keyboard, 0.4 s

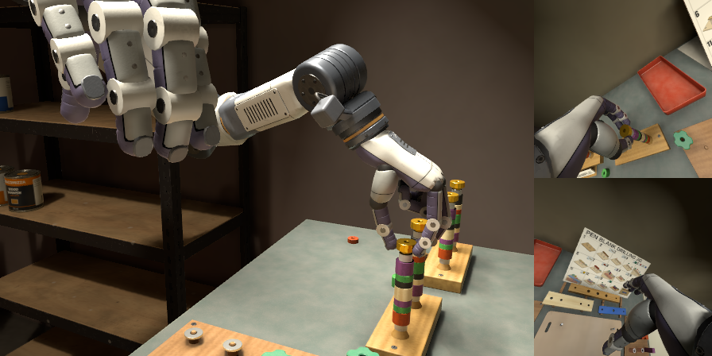R -73 32 258, 0 100 0, 69 0 -72, 96, tips 15 -12 123, 21 106 124, 4 106 125, -13 107 122, -28 104 102. L 171 235 585, 0 100 1, -95 0 31, 18, tips 16 -30 124, 24 -63 126, 6 -63 125, -10 -40 60, -20 -39 55. Camera 387, 0 25 97, 100 0 0

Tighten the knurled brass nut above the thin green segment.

L> f1 e43 x15 ring 0 -1 -1 little -1 -1 -3
